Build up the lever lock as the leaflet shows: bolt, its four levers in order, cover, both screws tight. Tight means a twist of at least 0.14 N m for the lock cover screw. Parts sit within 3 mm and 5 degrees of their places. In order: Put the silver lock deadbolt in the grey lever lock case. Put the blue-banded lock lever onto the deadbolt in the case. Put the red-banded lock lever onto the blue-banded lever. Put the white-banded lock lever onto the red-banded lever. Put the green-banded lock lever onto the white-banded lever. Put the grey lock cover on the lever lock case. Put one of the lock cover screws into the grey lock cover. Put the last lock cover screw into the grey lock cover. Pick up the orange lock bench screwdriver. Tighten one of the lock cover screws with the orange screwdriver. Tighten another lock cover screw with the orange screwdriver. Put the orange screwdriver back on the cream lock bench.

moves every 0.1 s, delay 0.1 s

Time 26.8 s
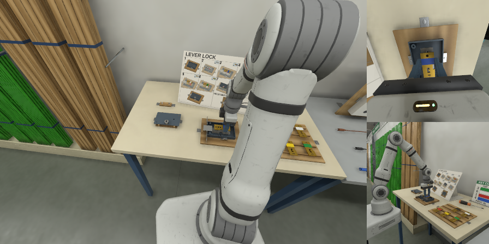C548 R552646369500600500487500401033e539521305

R501504501
R501505501
R500504501
R500504500
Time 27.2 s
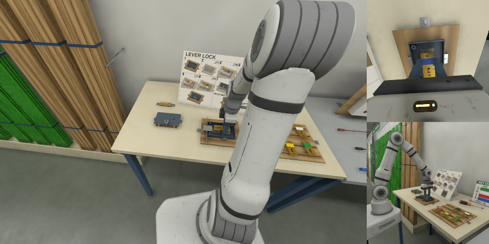C548 R552648370500600499487500401033e540522307

R500504500
hold
hold
R500500500
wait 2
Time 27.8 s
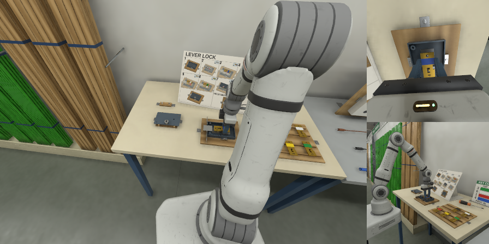C548 R552649370500600500487500401033e540522308

R500503500
R500506500
R500508500
R500507500501500500510
R500504500501500500509
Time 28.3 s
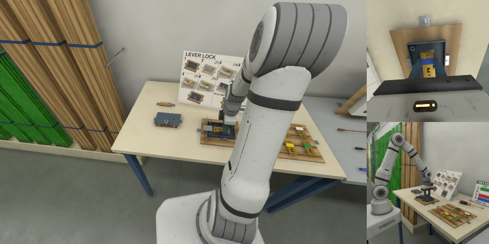C548 R552651370500600499487500401033e540523309

hold
hold
R500499500
R500494500
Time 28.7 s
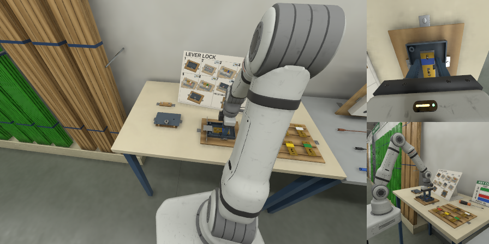C548 R552652370500600500487500401043e540523310

R500487500
R500474499
R503466498499498500500
R515470494499488500500
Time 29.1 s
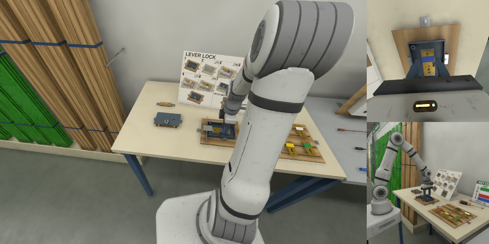C548 R552648370500600500487500401042e539521306

R530483490500476500500
R542494486500467500500
R547498483499462500500
R549500482499459500500
